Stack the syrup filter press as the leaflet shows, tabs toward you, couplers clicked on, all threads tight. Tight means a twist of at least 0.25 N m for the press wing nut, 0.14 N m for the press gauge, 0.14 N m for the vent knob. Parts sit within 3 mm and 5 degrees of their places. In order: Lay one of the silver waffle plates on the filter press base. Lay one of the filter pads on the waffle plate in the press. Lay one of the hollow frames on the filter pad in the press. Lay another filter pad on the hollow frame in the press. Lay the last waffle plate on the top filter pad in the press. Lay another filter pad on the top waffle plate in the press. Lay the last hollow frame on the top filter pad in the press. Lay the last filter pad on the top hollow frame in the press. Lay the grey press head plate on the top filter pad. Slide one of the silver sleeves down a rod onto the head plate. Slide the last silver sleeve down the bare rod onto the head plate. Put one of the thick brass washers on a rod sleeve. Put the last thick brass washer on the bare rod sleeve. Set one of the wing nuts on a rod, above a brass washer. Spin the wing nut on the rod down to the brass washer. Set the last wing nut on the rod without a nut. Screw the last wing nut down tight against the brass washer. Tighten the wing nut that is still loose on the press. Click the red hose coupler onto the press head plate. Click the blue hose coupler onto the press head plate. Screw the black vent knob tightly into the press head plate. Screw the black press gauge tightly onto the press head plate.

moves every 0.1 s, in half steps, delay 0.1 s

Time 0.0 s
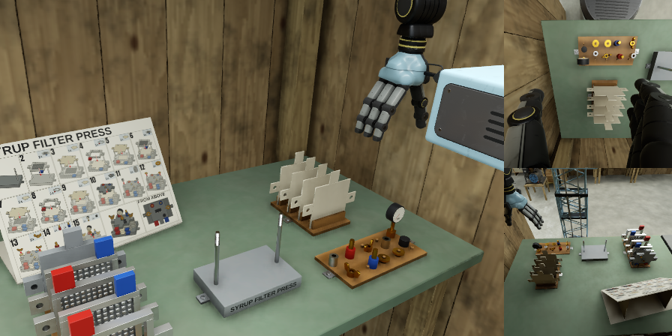C524 R589575502500600500413500450152t500408676i530590678m500590678r470590678e602400454

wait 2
R500502500e498498509
Re495494517
Re494492522
R500500500e496492519
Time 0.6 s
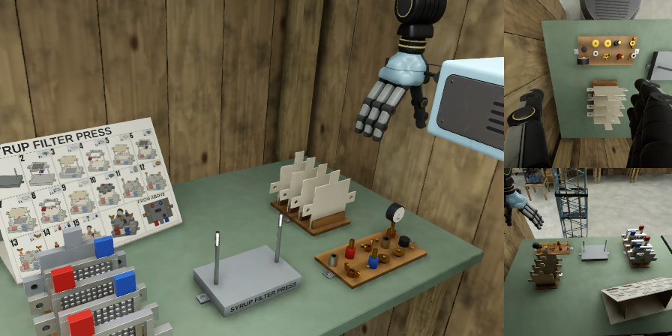C524 R589575502500600500413500450152t500408676i530590678m500590678r470590678e602400456

R500498500e497492515
Re498494509
hold
hold
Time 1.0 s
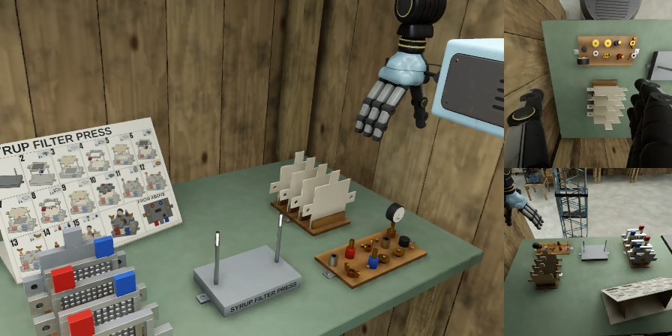C524 R589575502500600500413500450152t500408676i530590678m500590678r470590678e601398459

hold
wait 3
R498500498 B500500498
R494500499 B500500496
R494500499500498500500 B500500493
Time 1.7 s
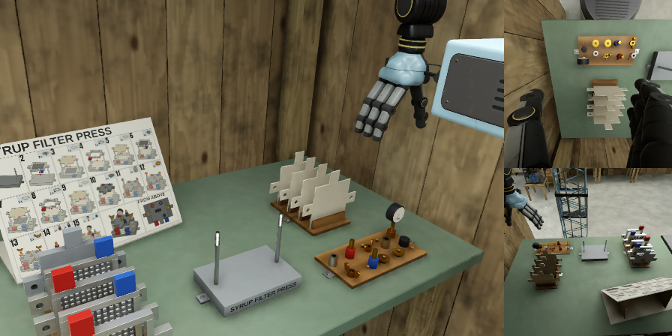C524 R589575502500600500413500450152t500408676i530590678m500590678r470590678e601398459

R491500498 B500500491
R489500496500498500500 B500500489
R483498497500496500500 B500500487
R477498496500496500500 B500500484
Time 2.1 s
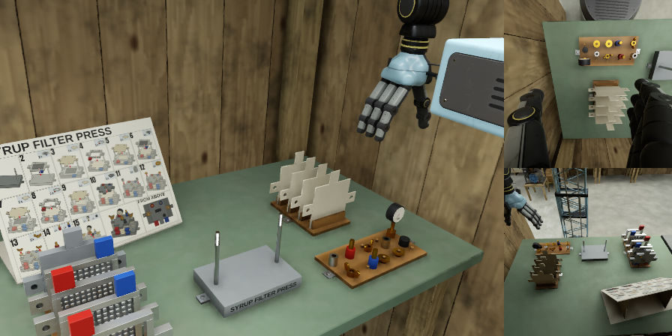C524 R591575503500600500413500451152t500408676i530590678m500590678r470590678e602398459

R475500495500496500500 B500500482
R473500495500494500500 B500500481
R466500494500492500500 B500500480
R460500493500492500500 B500500479
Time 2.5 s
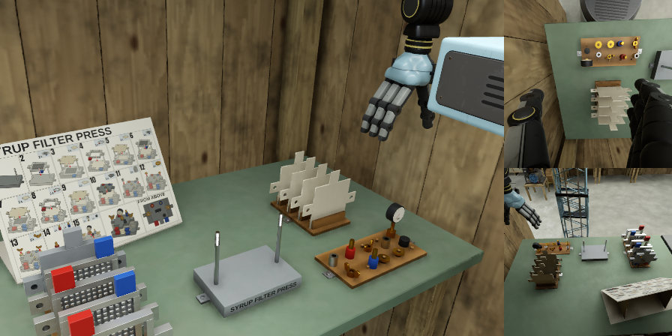C524 R594575503500600500412500453152t500408676i530590678m500590678r470590678e604398460

R460500492500494500500 B500500478
R458500492500492500500 B500500477
R458500492500492500500 B500500476
R454500493500492500500 B500500475
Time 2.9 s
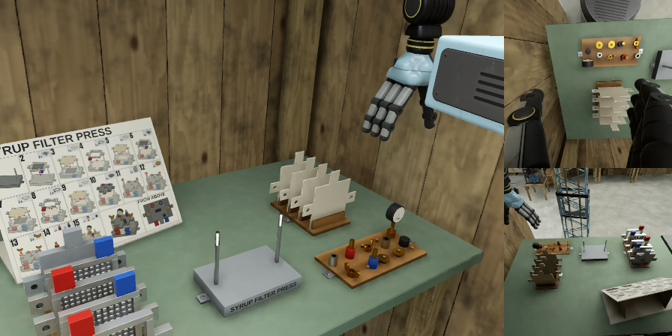C524 R595575503500600500412500453152t500408676i530590678m500590678r470590678e606398460

R454498493500492500500 B500500476
R451498491500490502500 B500500476
R451500491500490502500 B500500477
R452500493500490500500 B500500477
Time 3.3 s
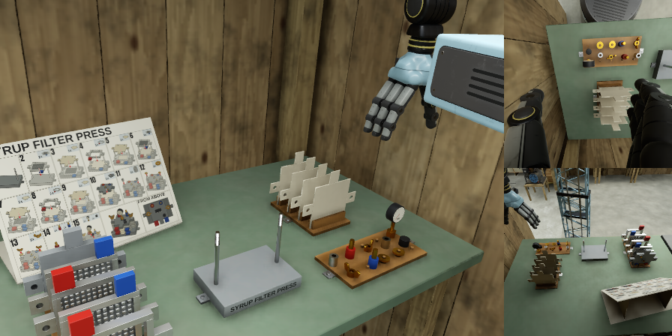C524 R595575503500600500411500454152t500408676i530590678m500590678r470590678e607398460

R452500493500490500500 B500500478
R454500493500492500500 B500500479
R458500492500492500500 B500500481
R458500492500492500500 B500500483
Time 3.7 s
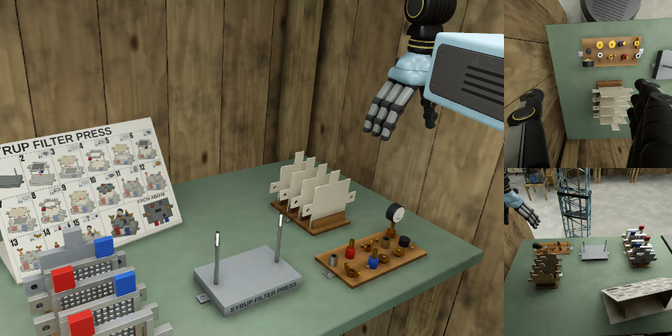C524 R595575503500600500411500454152t500408676i530590678m500590678r470590678e608398461

R460500492500492500500 B500500484
R462500493500492500500 B500500486
R469498496500494500500e475500497 B500500488
R473498495500496500500e477500498 B500500491
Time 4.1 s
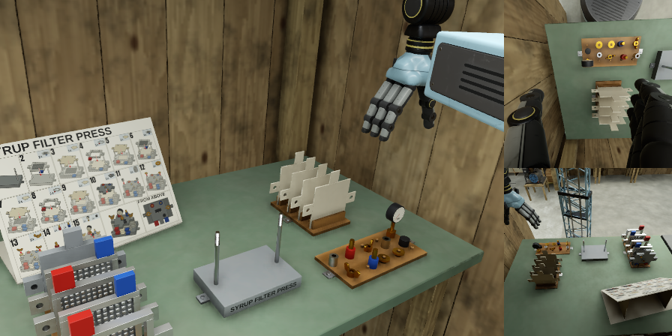C524 R594575503500600500412500453152t500408676i530590678m500590678r470590678e607398461

R475500495500496500500e484500499 B500500493
R479500496500496500500e485500499 B500500495
R485500497500496500500e489500498
R485500499e492500500
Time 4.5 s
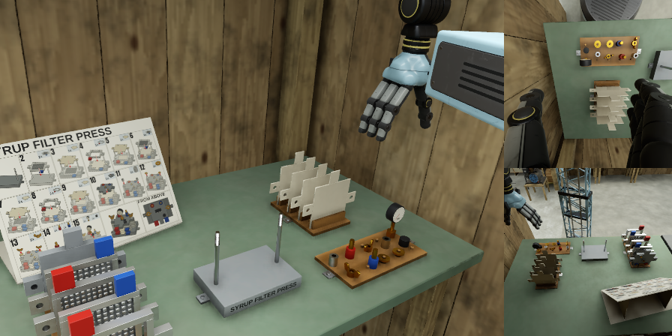C524 R592575503500600500412500452152t500408676i530590678m500590678r470590678e606398461

R486500503500498500500e492502502 B498500500
R489500508e494502501 B496500500
R496500509e498504502 B494500501
R498498513e501504504 B492500501
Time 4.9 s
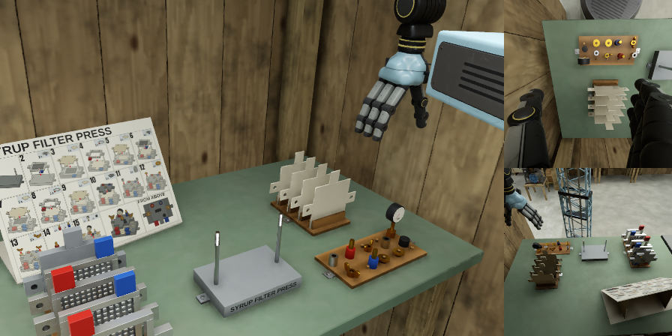C524 R589575503501600500413500451152t500408676i530590678m500590678r470590678e604398459

R497500517e503506506 B491500500
R496500521e502508508 B489500500
R497500525e502508508 B488500500
R497498525e502508508 B486500500
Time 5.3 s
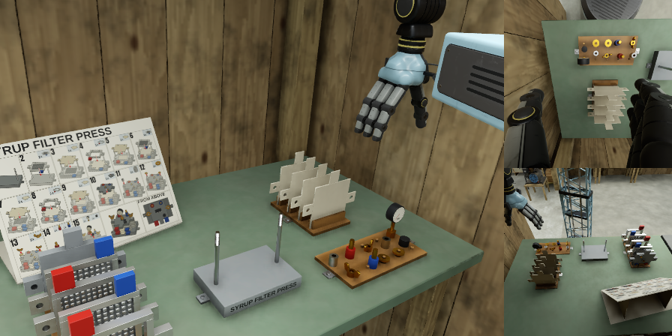C524 R589575503500600500413500451152t500408676i530590678m500590678r470590678e605399457

R495500527e502510508 B485500500
R494500530e502512510 B485500501
R494500532e500510508 B485500501
R494500532e500510508 B484500500
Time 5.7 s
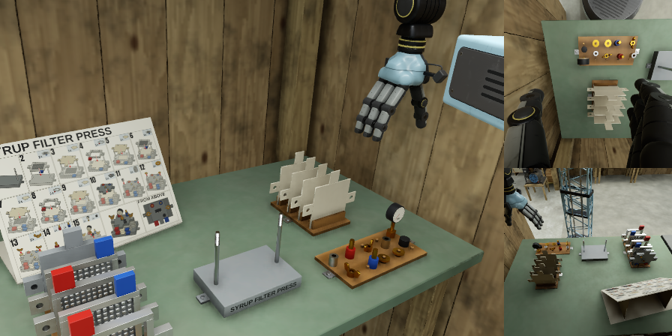C524 R589575503500600500413500451152t500408676i530590678m500590678r470590678e606402453

R496500531e502512510 B483500500
R496498531e502512510 B483500500
R496498531e500512510 B484500500
R494500532e500512510 B484500500
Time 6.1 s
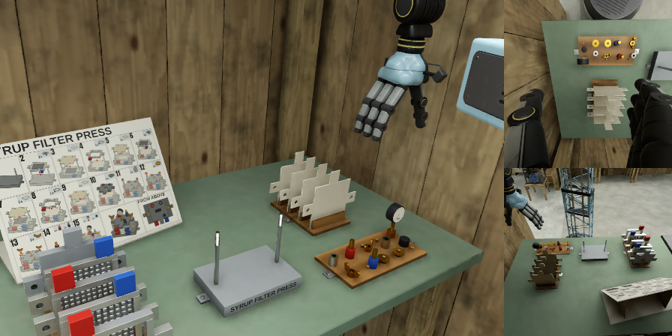C524 R589575502500600500413500450152t500408676i530590678m500590678r470590678e608404448

R495502529e500512510 B485500501
R497500527e500512508 B486500501
R496498523e499510506 B487500500
R496500523e499510506 B488500500
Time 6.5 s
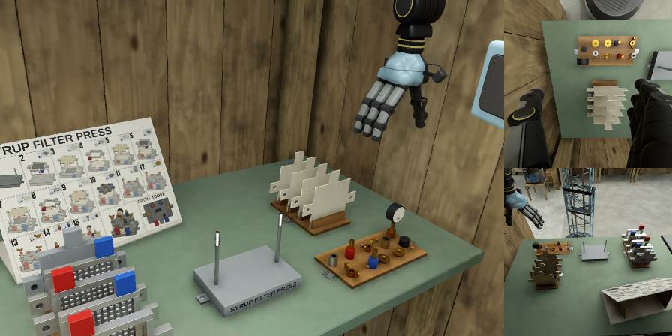C524 R589575502500600500413500450152t500408676i530590678m500590678r470590678e609407444

R496500519e499508506 B490500500
R497500517e501508506 B491500500
R498500513e501506504 B493500500
R500500508e498504502 B495500500
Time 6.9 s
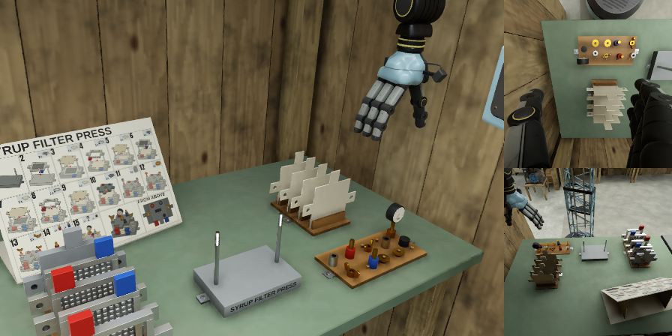C524 R589575502500600500413500450152t500408676i530590678m500590678r470590678e610409441

R499500506e498502502
R499500504e500502502 B499500500
hold
hold
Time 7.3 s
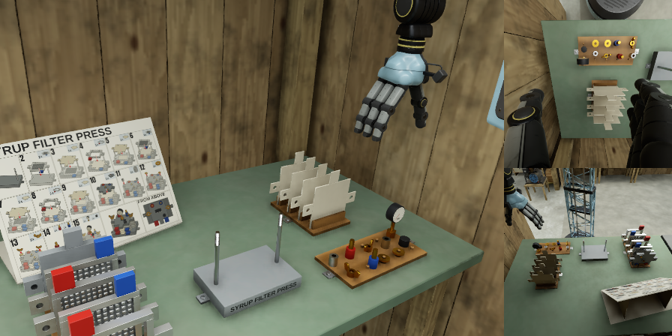C524 R589575502500600500413500450152t500408676i530590678m500590678r470590678e610409440

hold
Ri500502499r500502499
Ri500511495r500511495
Ri500517491r500517491
